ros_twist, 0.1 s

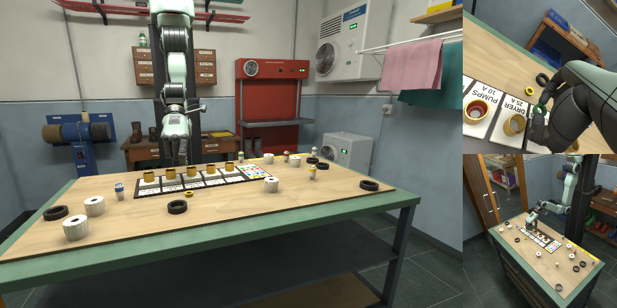R 558 -56 81, 5 0 -100, 98 -19 5, 9, tips 22 36 129, 24 74 131, 8 54 76, -13 52 67. Base. Camera 1236 -121 300, -91 31 -27, 32 95 -2

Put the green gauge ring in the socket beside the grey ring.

twist: {linear: {x: -0.064, y: -0.117, z: -0.026}, angular: {x: -0.01, y: -0.04, z: -0.06}}
gripper: {position: 0.000}
thumb: {thumb_x: 0.000, thumb_y: 0.000, thumb_z: 0.000}
index: {index_x: 0.000, index_y: 0.000, index_z: 0.000}
middle: {middle_x: 0.000, middle_y: 0.000, middle_z: 0.000}
ring: {ring_x: 0.000, ring_y: 0.000, ring_z: 0.000}
cmd_vel: {linear: {x: 0.000, y: 0.000}, angular: {z: 0.00}}
